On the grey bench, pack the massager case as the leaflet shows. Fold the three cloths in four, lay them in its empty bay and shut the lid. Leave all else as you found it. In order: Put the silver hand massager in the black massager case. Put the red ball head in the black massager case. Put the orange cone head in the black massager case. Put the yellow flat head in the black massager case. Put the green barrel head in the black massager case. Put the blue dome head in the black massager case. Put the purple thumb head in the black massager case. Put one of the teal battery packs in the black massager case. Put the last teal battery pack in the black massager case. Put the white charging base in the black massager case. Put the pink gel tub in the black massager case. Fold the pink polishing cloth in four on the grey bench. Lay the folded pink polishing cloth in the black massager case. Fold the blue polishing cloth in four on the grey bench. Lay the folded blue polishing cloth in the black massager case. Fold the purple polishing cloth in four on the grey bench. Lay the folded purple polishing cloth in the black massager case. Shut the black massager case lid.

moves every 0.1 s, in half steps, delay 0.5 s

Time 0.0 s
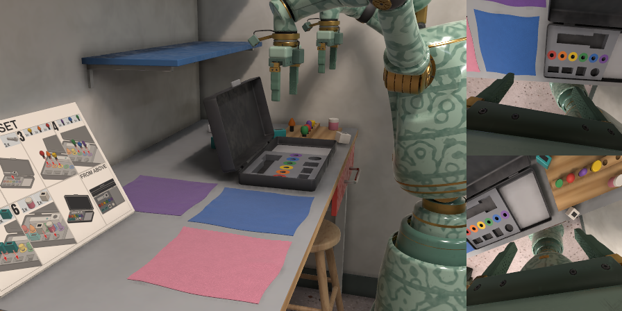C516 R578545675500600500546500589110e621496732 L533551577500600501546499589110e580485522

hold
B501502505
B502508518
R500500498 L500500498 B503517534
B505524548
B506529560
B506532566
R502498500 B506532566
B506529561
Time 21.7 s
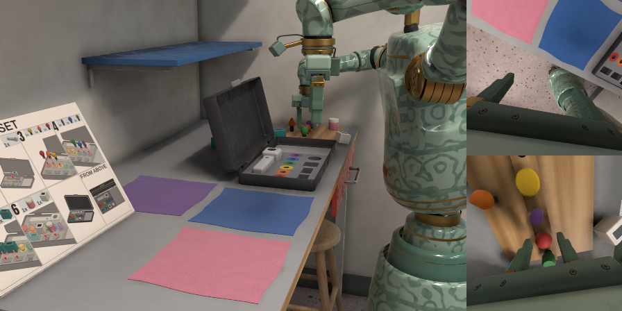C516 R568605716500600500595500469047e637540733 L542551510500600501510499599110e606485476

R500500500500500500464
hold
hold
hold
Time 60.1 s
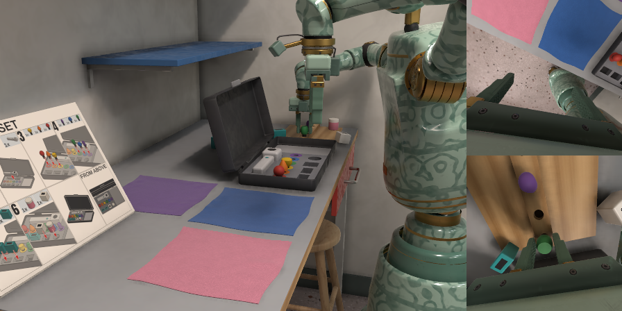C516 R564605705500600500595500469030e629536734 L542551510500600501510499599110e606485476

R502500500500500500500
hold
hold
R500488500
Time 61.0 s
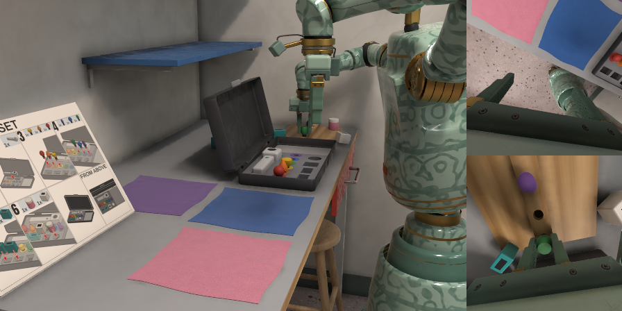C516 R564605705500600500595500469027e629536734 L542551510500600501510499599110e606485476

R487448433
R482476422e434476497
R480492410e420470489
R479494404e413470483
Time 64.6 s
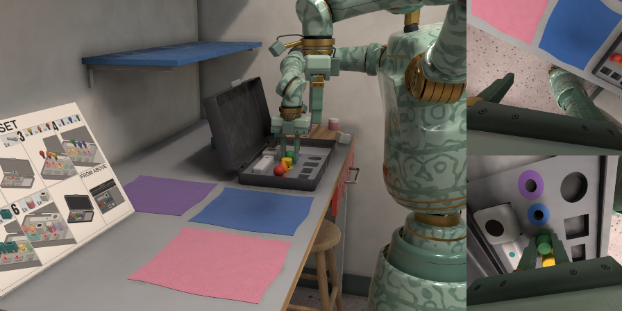C516 R542606617500600500595500469027e556536687 L542551510500600501510499599110e606485476

hold
hold
hold
hold
R500496502
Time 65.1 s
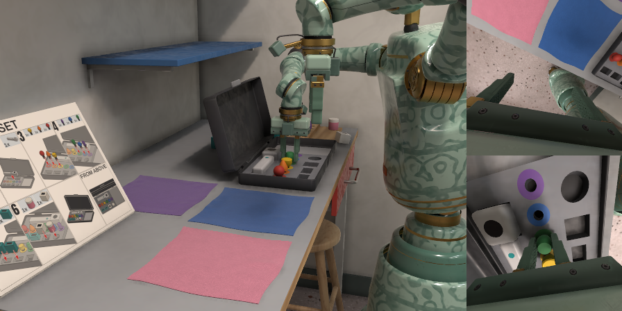C516 R542606617500600500595500469038e556536687 L542551510500600501510499599110e606485476

R500480502
R500460500
R502450500
R502450500
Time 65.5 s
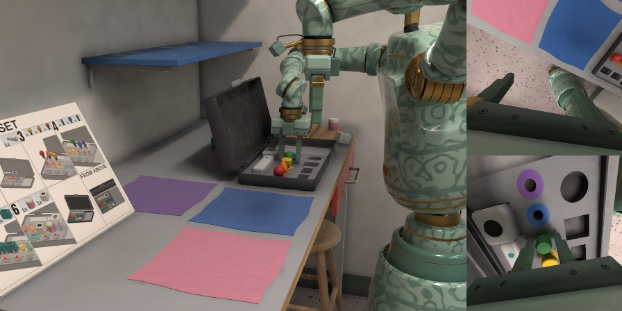C516 R542606617500600500595500469038e556536687 L542551510500600501510499599110e606485476

R500468500
R500488500
hold
hold
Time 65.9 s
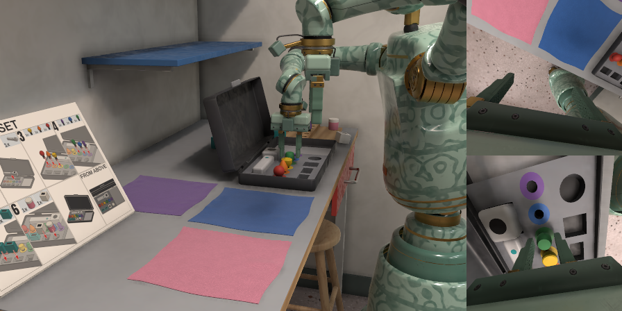C516 R542600617500600500595500469038e557532688 L542551510500600501510499599110e606485476

R512482538500500502503
R522466579500500502505
R525468597500502500500
R525480597500506498500
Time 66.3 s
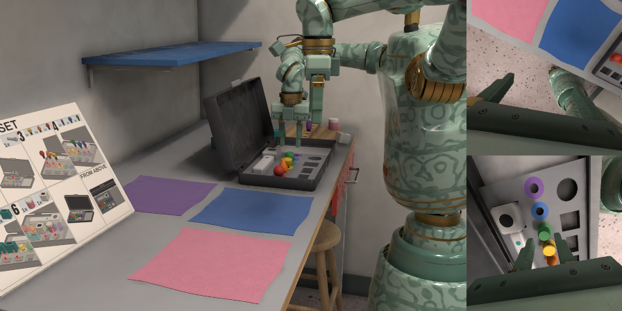C516 R542595617500600500595500469038e557529688 L542551510500600501510499599110e606485476

R527488596500508498500
R530492600498510500503
R530494600498510500500
R530494600500510500500
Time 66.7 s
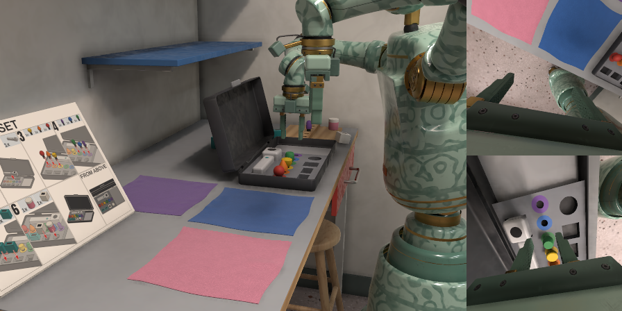C516 R545589631499600500595501468043e565526701 L542551510500600501510499599110e606485476

R530496600500510500500
R528496600500510500503
R528496600500512500500
R526498601498514500500
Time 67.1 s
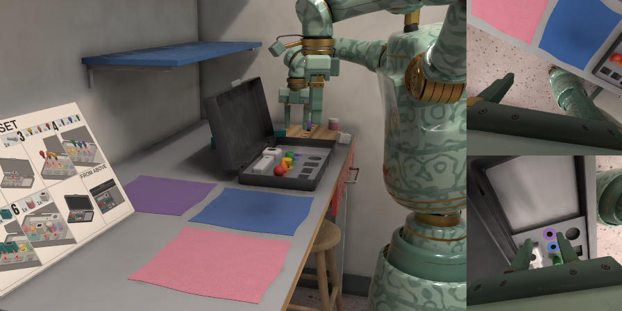C516 R551588652499600498592500462046e583526719 L542551510500600501510499599110e606485476

R518498602496522503500
R511498606495532505500
R503498607495536505500
R498498611495536505503
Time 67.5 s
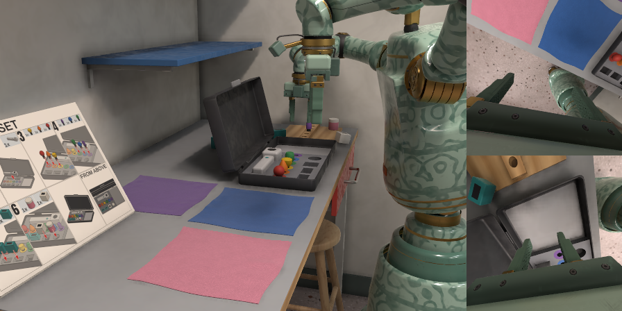C516 R557587674498600497589500455049e605529730 L542551510500600501510499599110e606485476

R489498610495536505500
R485498607495536505500
R479498600497536507500
R477500588497536507500
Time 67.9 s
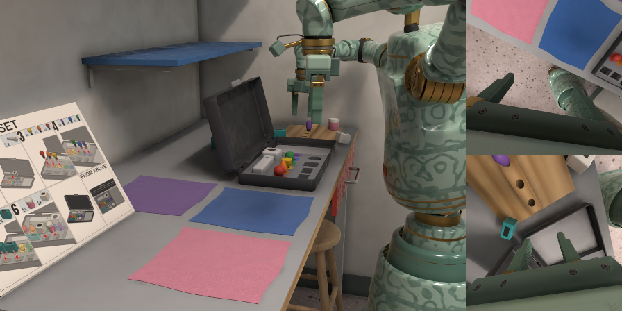C516 R559586696494600493578501437049e627534734 L542551510500600501510499599110e606485476

R473500581497536507500
R472502575498536509500
R467504572498538511500
R465506568500538510500
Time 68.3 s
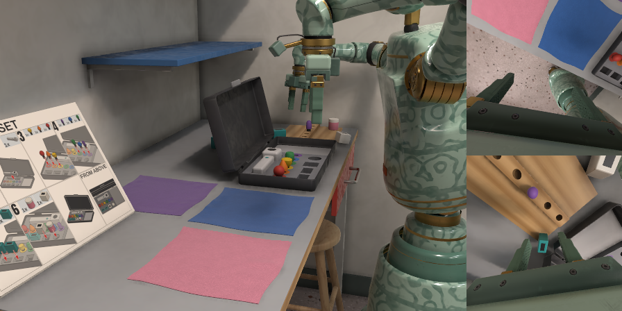C516 R556586719487599491558500419052e635536734 L542551510500600501510499599110e606485476

R464508562500536510500
R459508561500536510500
R457510560500536510500
R454512558500536512500
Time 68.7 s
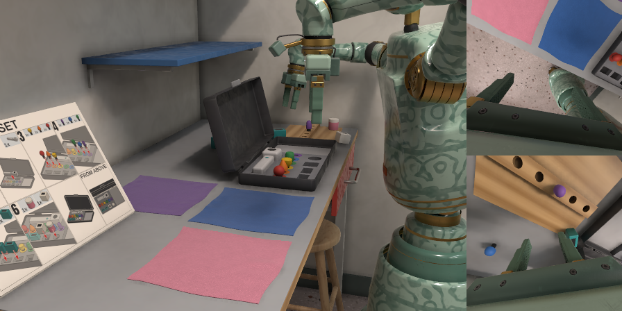C516 R550586735479598492534500406052e633536734 L542551510500600501510499599110e606485476

R452514555500536512500e461492500
R449516551500536510500e453488499
R447520549502536510500e446490494
R443526550504536509500
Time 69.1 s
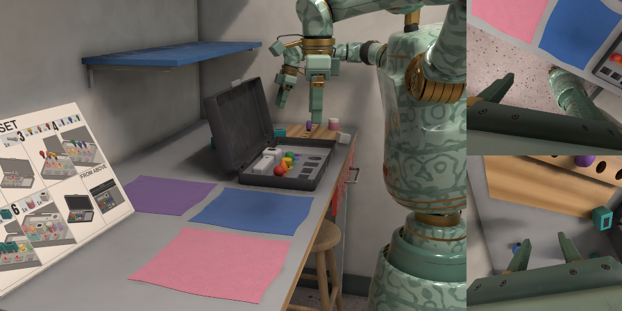C516 R541588749471596498508500400052e628535734 L542551510500600501510499599110e606485476

R438532549504536509500
R442532544504534507500
R462520526503522505500
R487506509
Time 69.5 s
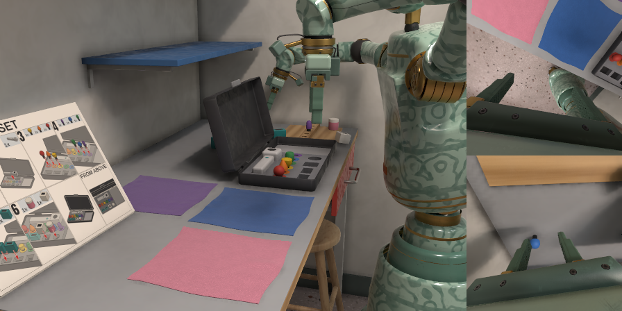C516 R530592760465593506481499402052e618533733 L542551510500600501510499599110e606485476

hold
hold
R494514501
R489528504500500500497
